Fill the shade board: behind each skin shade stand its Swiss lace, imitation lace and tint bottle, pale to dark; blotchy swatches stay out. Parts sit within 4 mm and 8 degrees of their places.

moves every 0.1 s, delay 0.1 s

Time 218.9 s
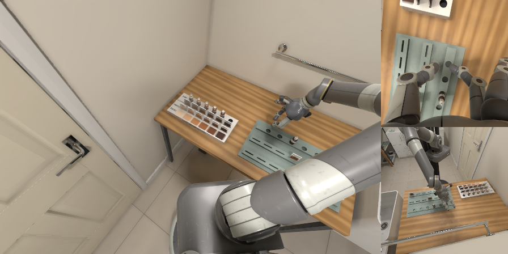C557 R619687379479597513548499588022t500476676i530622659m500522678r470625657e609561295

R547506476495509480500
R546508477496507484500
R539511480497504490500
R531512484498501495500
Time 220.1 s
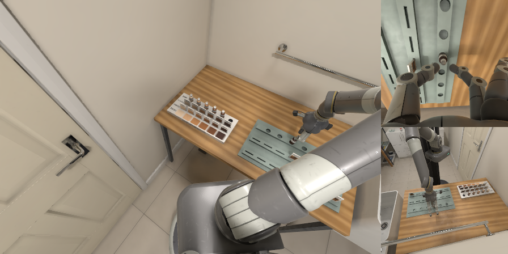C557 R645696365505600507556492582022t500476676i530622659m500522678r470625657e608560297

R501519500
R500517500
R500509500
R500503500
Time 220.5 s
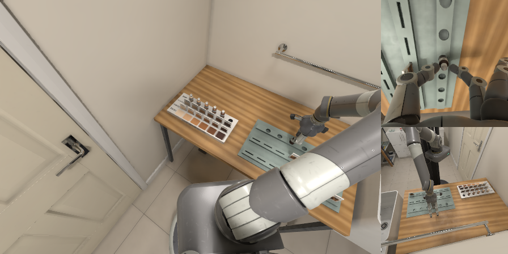C557 R645703365504600507557492582022t500476676i530622659m500522678r470625657e609564299

hold
hold
Rt500504500i500502498m500496500
Rt500505500m500495500
Rt500505500
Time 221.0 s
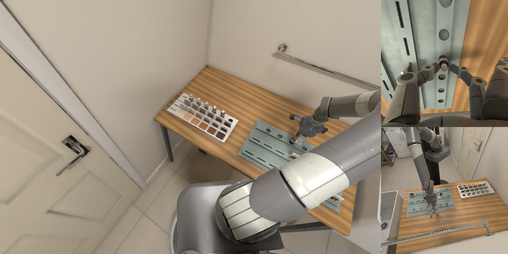C557 R645703365505600507557492582017t500479676i530622660m500519678r470625657e609564299

Rt500505500i500503497m500495500
Rt500502500m500495500
Rt500504498i500502498m500493497r500498501
Rt500509496i500499501m500485493r500493506
Rt500514494i500495504m500479490r500493506
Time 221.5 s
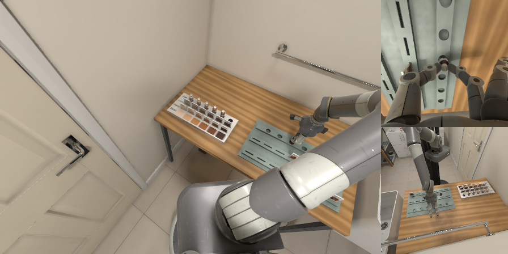C557 R645703365505600507557492582012t500481676i530621661m500516678r470623658e609564299

R500498500i500492506r500492506
R500490500t500514494i500492506r500492506
R497483501i500492506r500492506
R482482507i500492505r500492505
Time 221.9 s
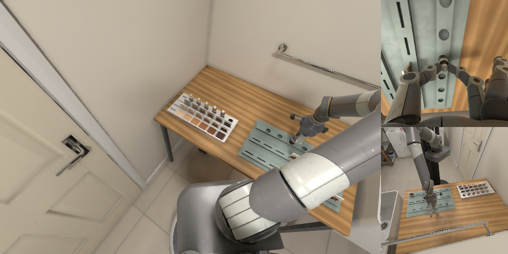C557 R645701365505600507557492582010t500482675i530613667m500515677r470614665e608561298

R466485515i500494504r500492505
R453491522i500498501r500492505
R446495524i500496502r500492505e478488520
R443498525r500492505e478491521
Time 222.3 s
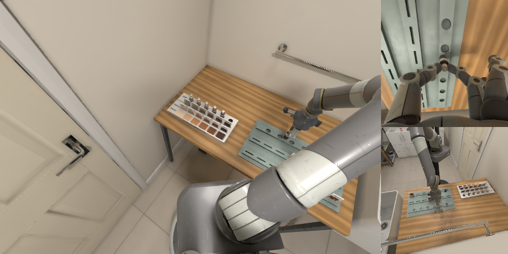C557 R629695373505600507557492582010t500482675i530607671m500515677r470605671e599555304

R443499525e477493522
R442500525i500496502e476494523
R443500525e475496524
R443500525i500496502e474498524
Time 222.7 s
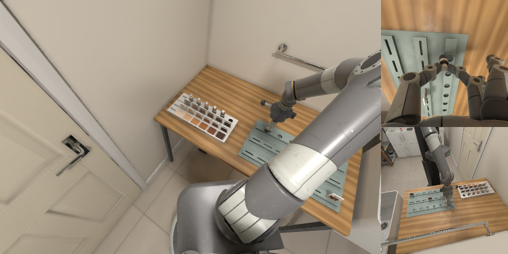C557 R604695384505600507557492582010t500482675i530602673m500515677r470598676e588552315

R443500525e474500523
R443501525500499500500i500497501r500500499e474501523
R446501524e475503523
R452501521i500497501e478504520
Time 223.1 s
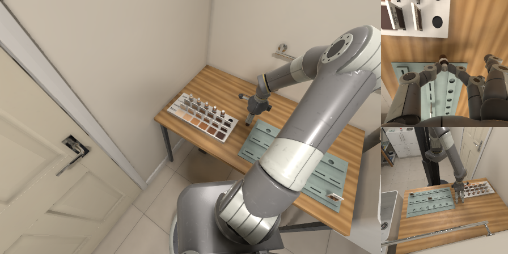C557 R579695395505600507556492582010t500482675i530598675m500515677r470597676e576553326

R460502517i500497501r500497501
R474504511
R485505507
R494504503
